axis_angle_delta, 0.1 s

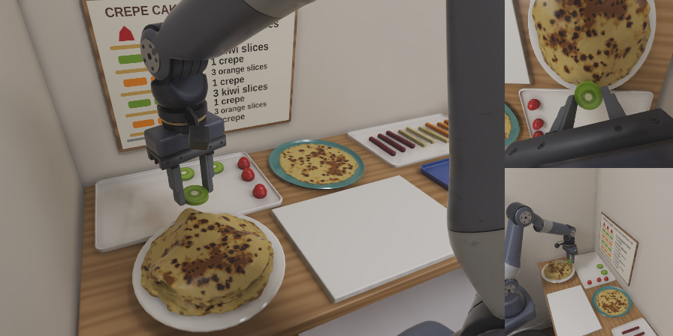R 504 46 117, 0 -1 -100, 1 100 -1, 43. Base. Camera 107 256 437, 64 -55 -53, -65 -76 -1

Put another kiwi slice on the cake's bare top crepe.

position: -4.2 3.4 0.0; rotation: 0.55 0.84 -0.05 0.2; gripper: 4.3
base: 0.0 0.0 0.0
